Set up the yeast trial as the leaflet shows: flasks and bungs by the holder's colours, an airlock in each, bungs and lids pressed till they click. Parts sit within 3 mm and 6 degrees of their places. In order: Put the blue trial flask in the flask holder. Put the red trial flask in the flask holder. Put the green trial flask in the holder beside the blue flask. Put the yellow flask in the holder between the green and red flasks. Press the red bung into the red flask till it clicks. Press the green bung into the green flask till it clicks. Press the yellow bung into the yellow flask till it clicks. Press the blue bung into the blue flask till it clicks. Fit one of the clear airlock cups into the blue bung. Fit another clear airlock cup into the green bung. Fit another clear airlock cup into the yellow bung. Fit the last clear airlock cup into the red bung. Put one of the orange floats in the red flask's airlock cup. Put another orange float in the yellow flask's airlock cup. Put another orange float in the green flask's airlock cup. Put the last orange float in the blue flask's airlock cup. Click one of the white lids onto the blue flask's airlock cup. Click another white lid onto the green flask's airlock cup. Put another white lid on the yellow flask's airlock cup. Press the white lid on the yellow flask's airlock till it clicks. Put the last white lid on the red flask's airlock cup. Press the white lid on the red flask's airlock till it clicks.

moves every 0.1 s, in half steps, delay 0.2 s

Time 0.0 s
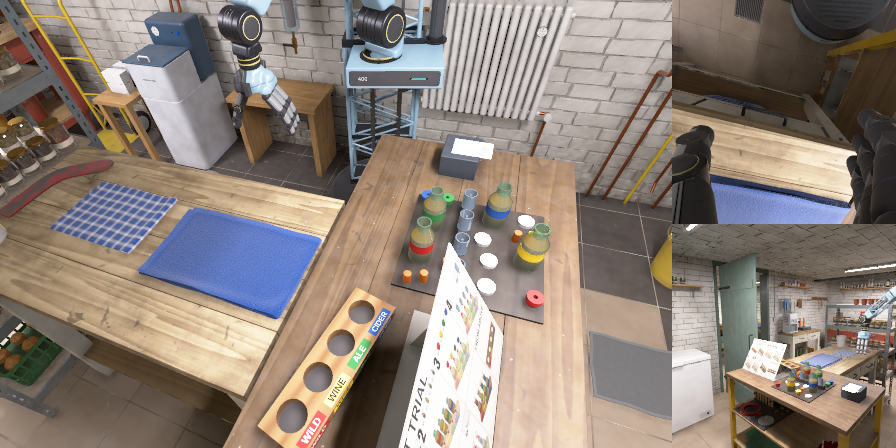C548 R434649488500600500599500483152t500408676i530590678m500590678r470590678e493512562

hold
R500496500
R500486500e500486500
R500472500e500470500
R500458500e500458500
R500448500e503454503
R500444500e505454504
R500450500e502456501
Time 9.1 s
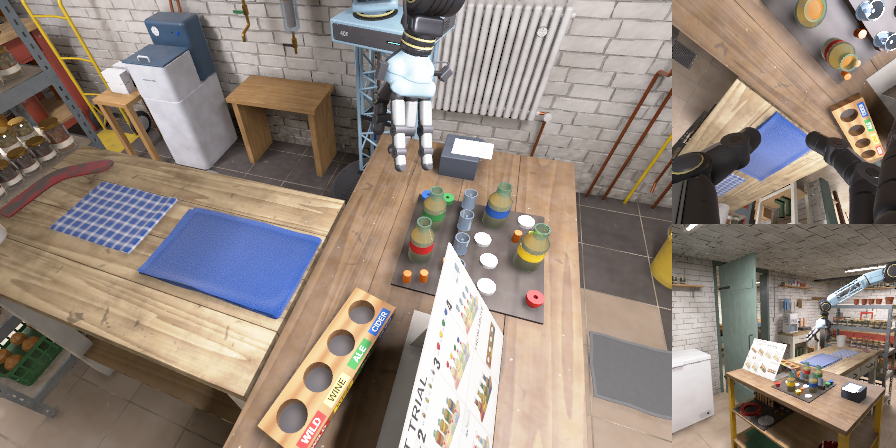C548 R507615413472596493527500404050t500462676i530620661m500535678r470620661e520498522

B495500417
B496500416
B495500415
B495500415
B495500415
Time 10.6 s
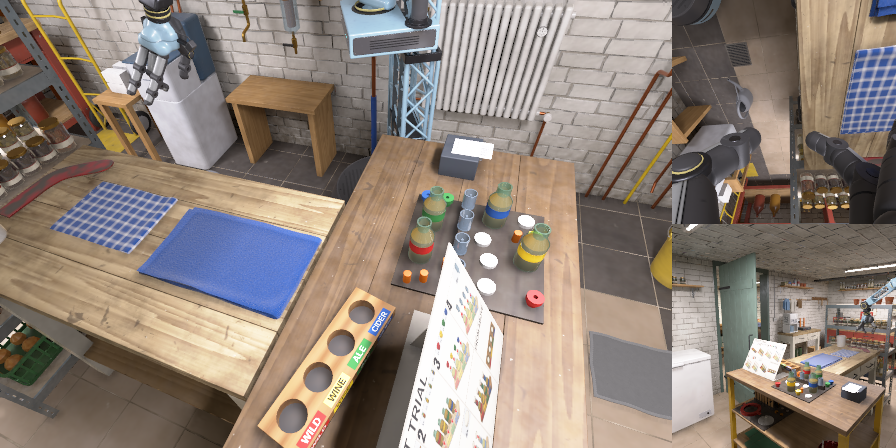C548 R367615508477596516444500417050t500462676i530620661m500535678r470620661e459498570

B497500448
B497500453
B497500459
R501498498 B498500465
B499500471
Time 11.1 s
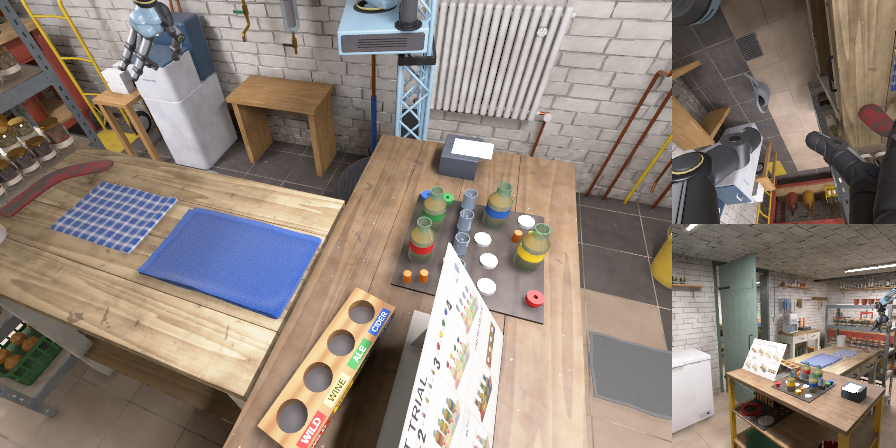C548 R352615541480596520430500428050t500462676i530620661m500535678r470620661e453498585

R501500498 B499500477
B499500484
R503500497 B499500490
hold
hold
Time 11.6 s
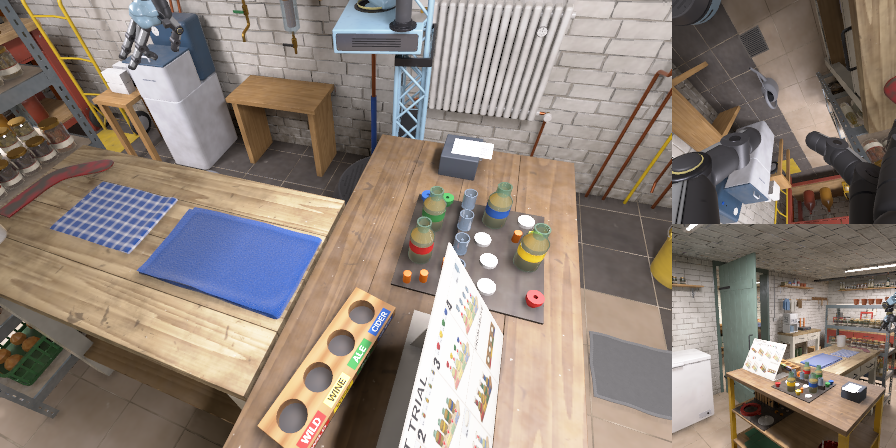C548 R347615555481596521425500434050t500462676i530620661m500535678r470620661e451498592

hold
hold
B502500503
B506500508
B510500516
B514500523
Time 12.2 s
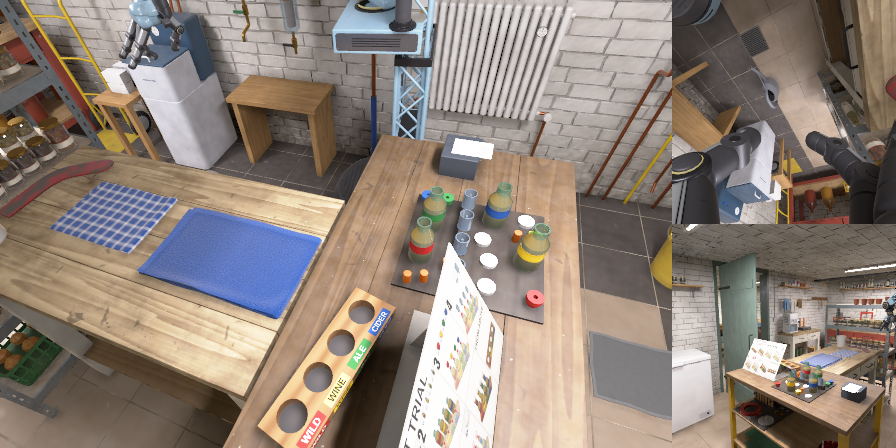C548 R347614555481596522425500434050t500462676i530620661m500535678r470620661e450498591

R503500497 B518501529
B523501535
R500500497 B527501541
B530501546
B533502552
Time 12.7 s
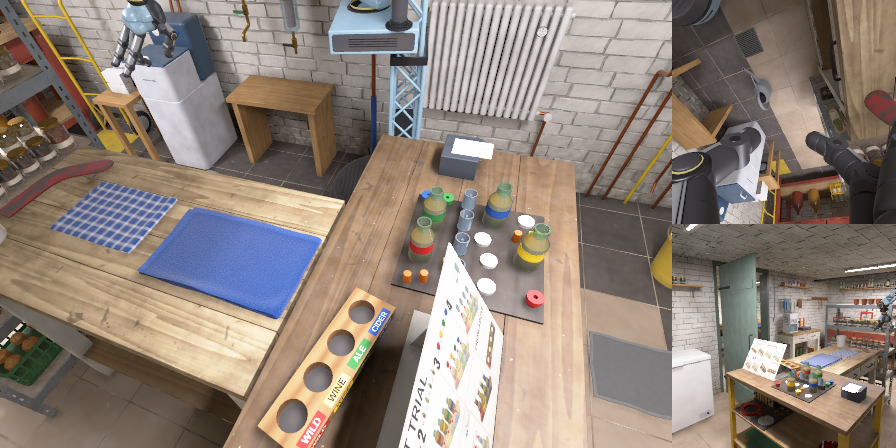C548 R345614538479596520432500427050t500462676i530620661m500535678r470620661e444498583

R501500498 B537502557
B540502561
B543503565
B546503570
R503498497 B549503572
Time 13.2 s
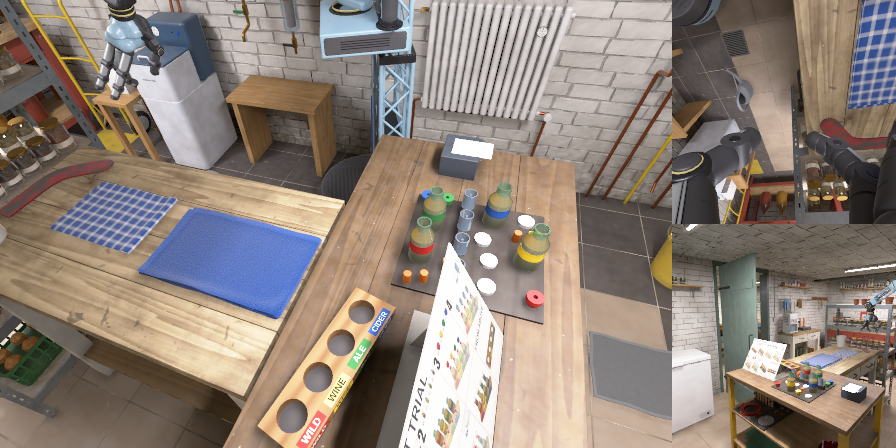C548 R347615503476596515448500415050t500462676i530620661m500535678r470620661e434498566

R500500500 B550504575
B552504579
B553504579
B554504580
R500500500 B555504583
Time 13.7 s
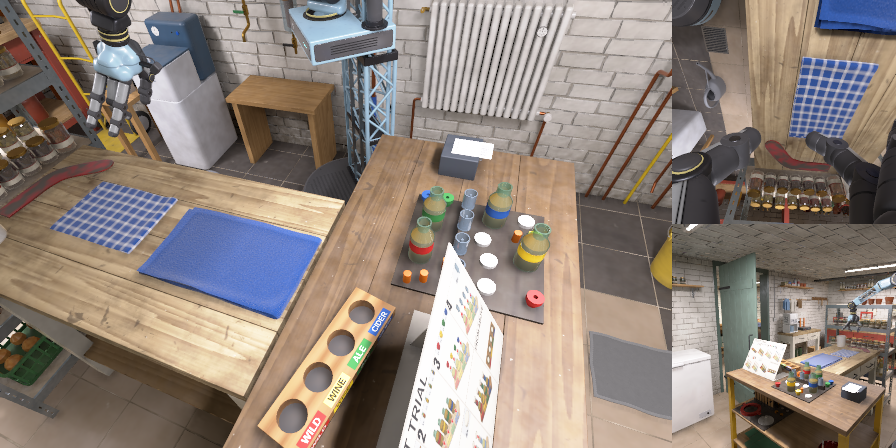C548 R361615456473596508473500404050t500462676i530620661m500535678r470620661e428498541

B556505584
B557505584
B557504583
B555504580
B553504582
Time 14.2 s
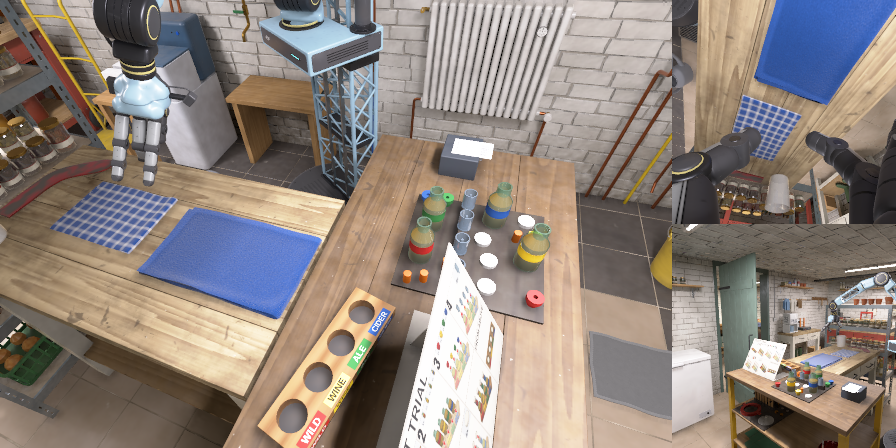C548 R393616407471596501503502400050t500462676i530620661m500535678r470620661e427496514

B552504581
B552505579
R530520468503498503500 B550504574
B548504570
B545504566
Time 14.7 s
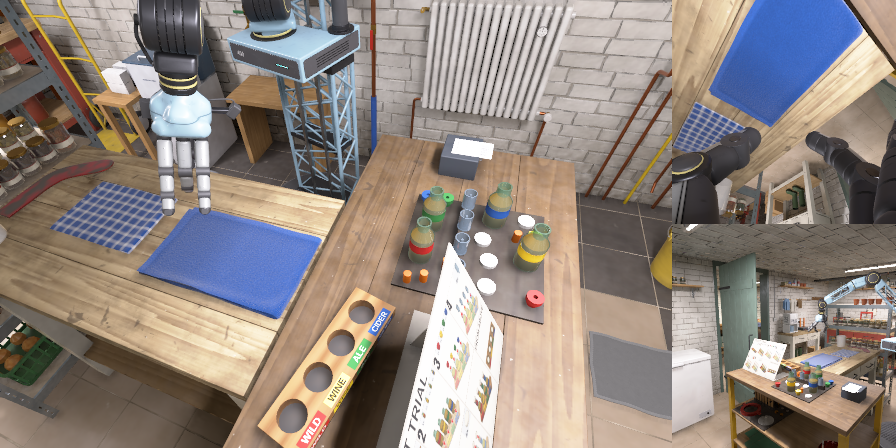C548 R427614379474596491531500405050t500462676i530620661m500535678r470620661e436498486

R478490513 B542504562
B538503556
R490498505 B536503551
B532502546
B529502542
